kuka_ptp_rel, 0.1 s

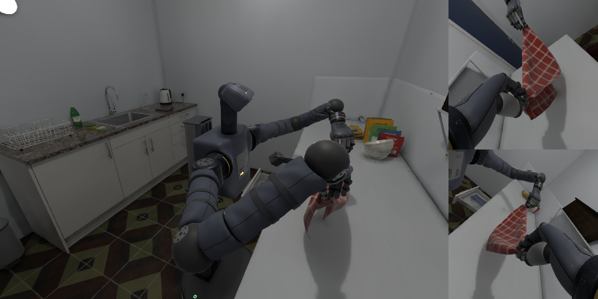R joints 95 66 -57 98 131 -85 -42, 449 -242 1193, 15 23 -96, 7 97 24, 0, tips 15 38 125, 22 52 126, 1 52 127, -12 47 121, -28 48 110. L joints 92 57 -60 105 114 -73 -24, 489 162 1147, 15 -16 -98, -24 95 -19, 0, tips 18 -44 122, 22 -58 126, 4 -55 125, -13 -50 122, -28 -52 109. Torso joints 643. Base. Camera 411 -760 1525, -41 81 -41, 89 45 -1

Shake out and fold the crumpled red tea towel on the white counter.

R: PTP_REL {A1 -0.05, A2 0.95, A3 0.20, A4 1.72, A5 -0.30, A6 0.71, A7 1.05}
L: PTP_REL {A1 0.18, A2 1.85, A3 1.25, A4 1.11, A5 1.62, A6 -0.87, A7 -0.38}
